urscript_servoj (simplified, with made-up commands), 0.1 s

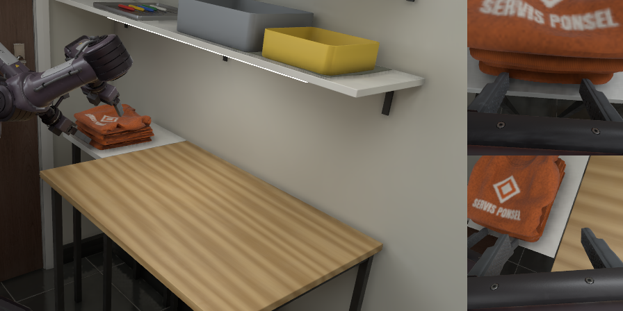R joints -13 120 30 137 -52 -4 -20, 480 -222 184, 65 13 -75, 1 -99 -16, 88. L joints 114 8 -126 110 -37 -36 -19, 532 -66 31, 70 -31 -64, -40 -92 0, 88. Torso joints 596. Base. Camera -885 -1226 722, 86 34 -37, 40 -91 10
right: servoj([-0.2201, 2.0928, 0.5243, 2.3903, -0.9082, -0.0629, -0.3409])
right: rq_move(50)
left: servoj([1.9856, 0.1397, -2.2062, 1.9215, -0.6477, -0.6358, -0.3277])
left: rq_move(50)
set_torso([0.596])
set_base([0.000, 0.000, 0.0000])

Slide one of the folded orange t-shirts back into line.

left: servoj([1.9798, 0.1335, -2.2062, 1.8961, -0.6384, -0.6218, -0.3418])
set_base([0.000, 0.000, 0.0002])
